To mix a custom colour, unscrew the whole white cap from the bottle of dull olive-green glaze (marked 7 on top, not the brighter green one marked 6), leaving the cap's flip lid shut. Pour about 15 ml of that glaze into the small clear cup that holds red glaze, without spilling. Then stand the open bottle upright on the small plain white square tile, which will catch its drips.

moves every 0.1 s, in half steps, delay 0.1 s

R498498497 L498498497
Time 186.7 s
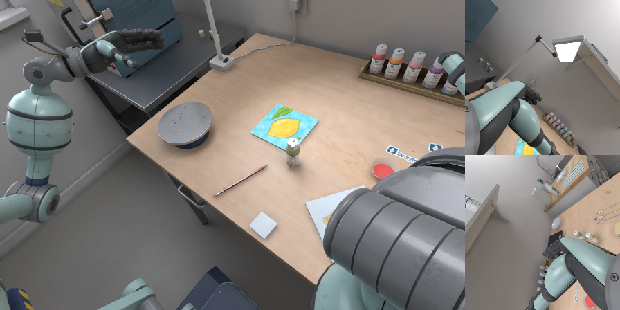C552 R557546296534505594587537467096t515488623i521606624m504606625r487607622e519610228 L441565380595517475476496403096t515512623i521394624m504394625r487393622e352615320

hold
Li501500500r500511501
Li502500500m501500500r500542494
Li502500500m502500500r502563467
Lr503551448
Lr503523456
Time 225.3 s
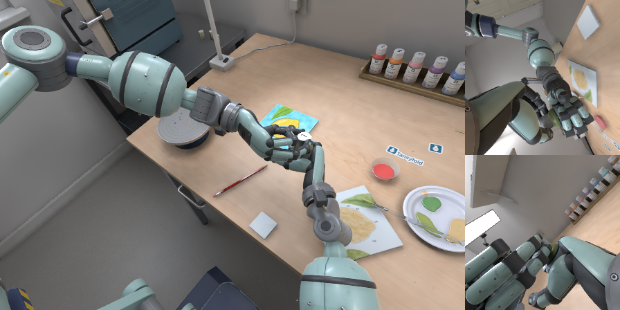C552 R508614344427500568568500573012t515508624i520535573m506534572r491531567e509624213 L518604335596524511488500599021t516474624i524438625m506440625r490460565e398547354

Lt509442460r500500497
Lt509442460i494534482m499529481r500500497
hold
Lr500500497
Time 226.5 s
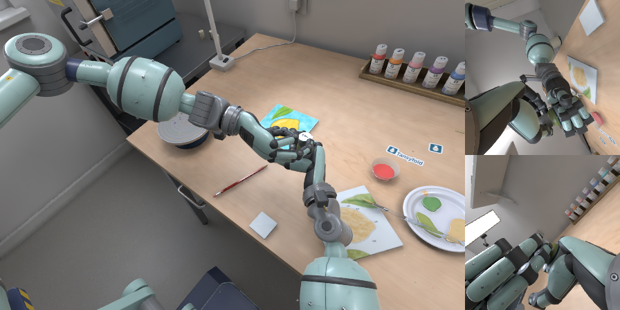C552 R509614344427499568568500573012t515508624i520535573m506534572r491530567e508624213 L519603335594524522477500597018t517473624i524439625m506441624r490458556e394553355

L508498497500472500500
L506498495502472499500
L505498496502472499500t507441459i494531484m498527484r500499500
L503498500502474499500
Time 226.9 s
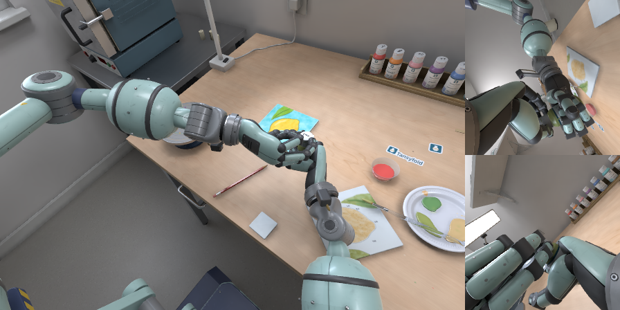C552 R509614344426499567567501574011t515508624i520534573m506534571r491530566e509623213 L520604334589525539460500592018t517475625i524441625m506442623r490458556e388575352

L501498504502480499500t507439458i494529485m498525486
hold
hold
hold
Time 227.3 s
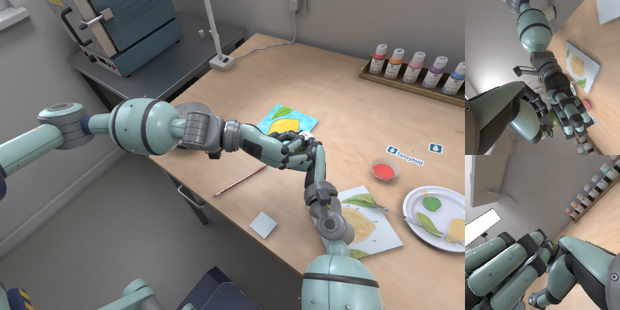C552 R508614344425499567567501575011t515508624i520534572m506533571r491530566e509623213 L519604334586525545454501589018t516475625i524441625m507442623r490457556e386585349

L508498507502488499500
L512498509502478499500
L512498509503474500500
L507498510504474499500
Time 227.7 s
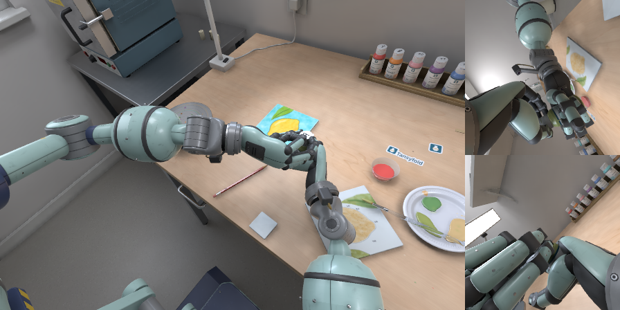C552 R509614344425499566566502575011t515508624i520534572m506533571r491530566e509623213 L520604335581525552446501584019t516475625i524441625m507442623r490457556e388594344

hold
L504498512503490500500
L504498512503494500500
hold
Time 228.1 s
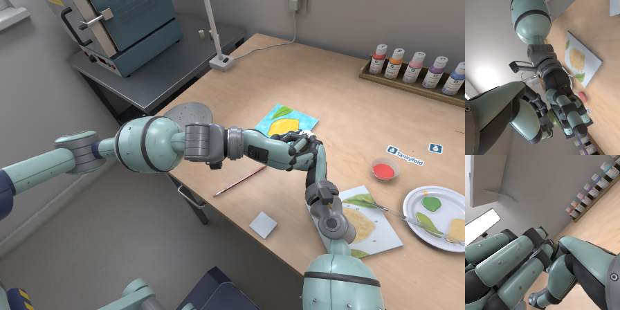C552 R509614345425499566566502575012t515508624i520535573m506534571r491530566e509623214 L520604335578525558440501580019t516475625i524441625m507442623r490457556e388599341

hold
L508498511503490500500
L510498513503482500500
L508498511503480500500
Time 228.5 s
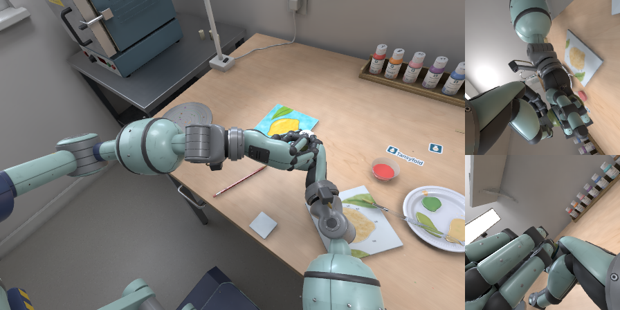C552 R509614345425499566566502575012t515508624i520535573m506534572r491530566e509623214 L520604335575525561437501578018t516475625i524441625m507442624r490457556e390602339

L507498512503480500500
L505498514504486499500
L504498512504492499500
Lt506442459i494531484m498527483
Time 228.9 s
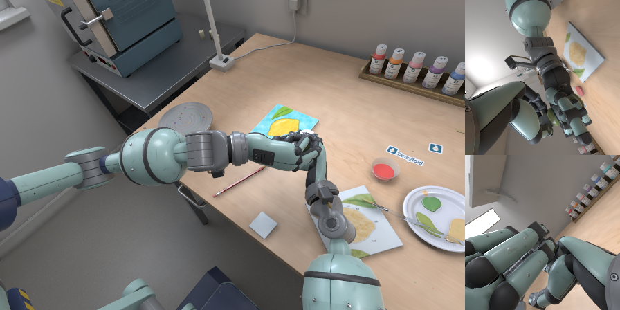C552 R509614345425499567567502575012t515508624i520535574m506534572r491530567e509623214 L520604336570525567431501572018t518473624i524439625m507441625r490457556e391607334

hold
L506498508503496500500
L504496505503488500500t506443460i494533482
L500496500503480500500
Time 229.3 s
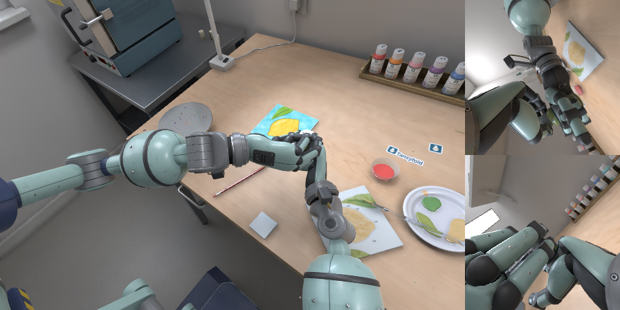C552 R509614345426499567567502574012t515508624i520536574m506534573r491530567e509623213 L520604336567525570428500569018t517472624i524439626m505440625r490457556e393609332

L498496497503476500500
L495498494502474499500
L497498492502472499500t505443460m499528481
L498496494502474499500
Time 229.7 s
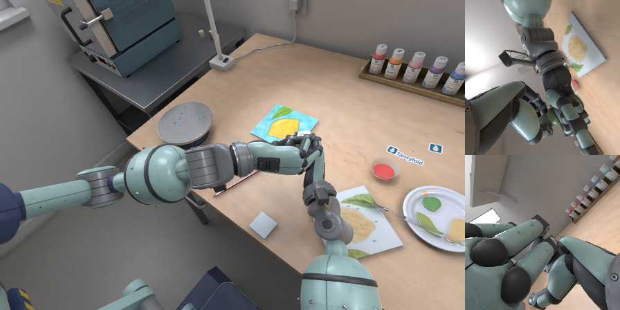C552 R508614345426500567567501574012t515508624i520535573m506534572r491530567e509623213 L519604335556525579418501558018t517472624i524439626m505440626r490457556e396615326

L499496496503474500500
L500496497503474500500
L503496498503474500500
L502496499503476500500
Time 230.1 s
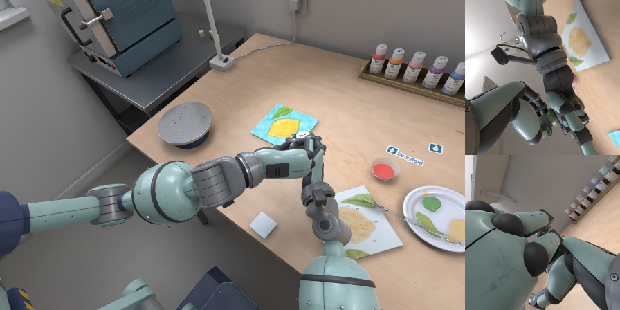C552 R508614345427500568568500573012t515508624i520535573m506534572r491530567e508624213 L519604334538525589408500540018t516472624i524439626m506440626r490457556e404621314

L500496497503484500500
hold
hold
hold
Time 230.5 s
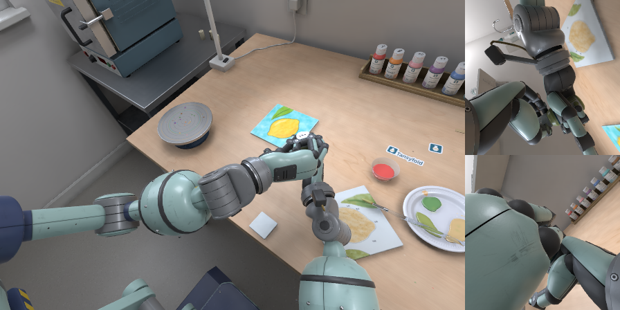C552 R508614344427500568568500573012t515508624i520535573m506534572r491530567e508624213 L519604334532525591406500533018t516472624i524439626m506439626r490457556e407622310

R490502493 L486502498
R478506491 L472506496t506443461m498530480
R471506492 L468506494
R477502493 L471502495
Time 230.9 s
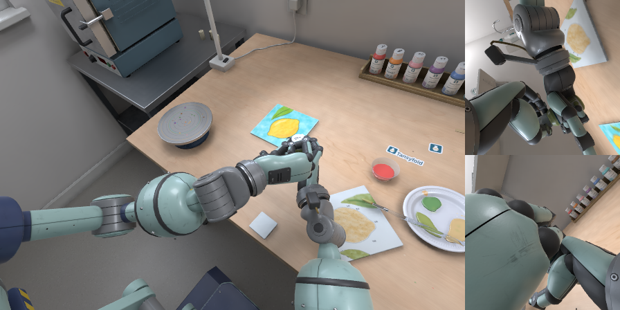C552 R504616344427500568568500573012t515508624i520535573m506534572r491530567e507625212 L515605334532525591406500533018t516472624i524439626m506440626r490457556e403624310

R487500492 L482502496
hold
hold
L497496500
Lt503452474i495526488m498524486
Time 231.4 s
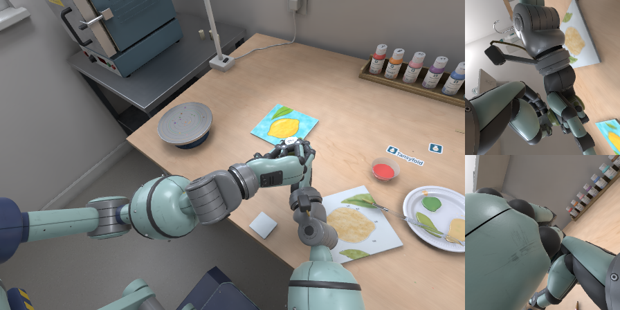C552 R502616344427500568568500573012t515508624i520535573m506534572r491530567e506625211 L513606333532525591406500533018t516472624i524439626m506439626r490457556e401624310

Lt500482495i498509497m499509496
Lt500501500i500501500m500501500
Li501500500m500500499
Lt500501499i500500499m500500499
hold
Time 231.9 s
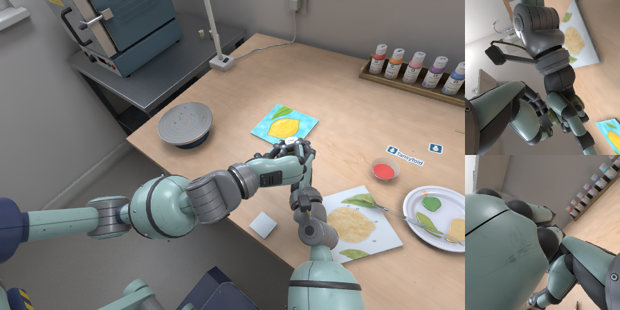C552 R502617344427500568568500573012t515508624i520535573m506534572r491530567e506625211 L513606333532524592406500533023t516474624i525436626m507437627r490457556e401624310

Lt500503499i499499499m500499499
Lt499504500i499496499m500495499r500501503
Lt499505501i499492500m500491499r500501505
Lt499506501i499489500m500488499r500501505
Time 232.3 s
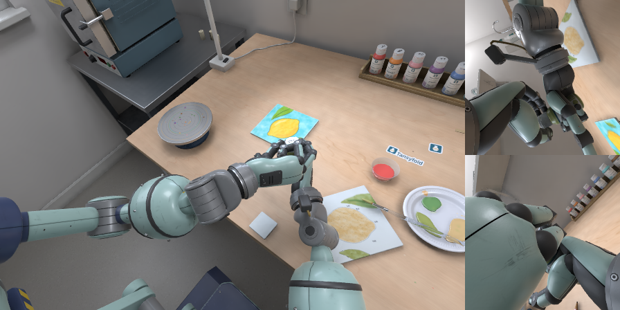C552 R502616343427500569569500573012t515508624i520535573m506534572r491530567e506625211 L513606334532524592406500533030t516477623i524432625m506432625r490457557e401624310

Lt500507501i499489500m500490500r500501505
Li500495500m500495500r500501505
Lr500501504
Lt500501500i501501500
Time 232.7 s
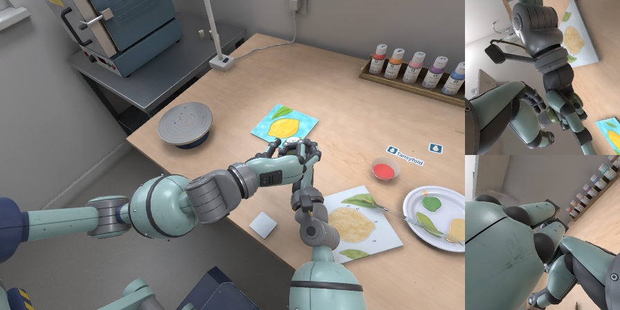C552 R502616343427500569569500573012t515508624i520535573m506534572r491530567e506625211 L513606334532524592406500533048t515484624i523421625m507422625r490459564e401624310

Li500501500r500501501
L499498498495504504500i500501500
L499496498489508508500
R496496498 L497494500481512515500
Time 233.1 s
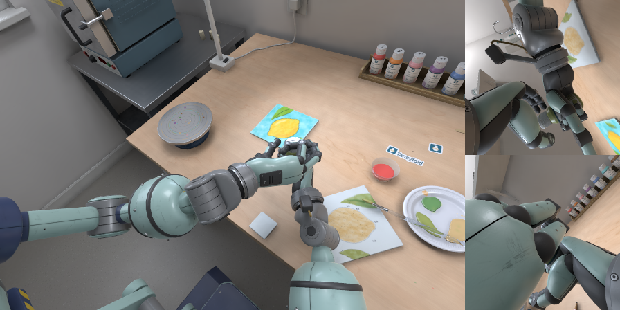C552 R502616343427500569569500573012t515508624i520535573m506534572r491530567e506625211 L513606334533527590406499535048t515485624i524422625m507422625r490460566e401623312

L496492501476516518500
R496496498500500497500 L496492501475518519500
R499498498501500494500 L496492501473518518500
R499498498503500490500 L496494501472520516500
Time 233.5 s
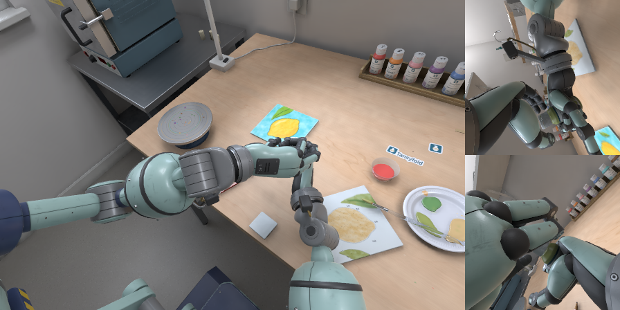C552 R502616343427500568568499573012t515508624i520535573m506534572r491530567e506625211 L513605334538546580411494546048t515485624i524422625m507422625r490460566e403617321

R500498497502500486500 L496494501472522513500
R499500498502498483500 L493494500473522511500
R502500499503498480500 L491494502473522511500
R502502499504498479500 L491496502472524509500e500478523
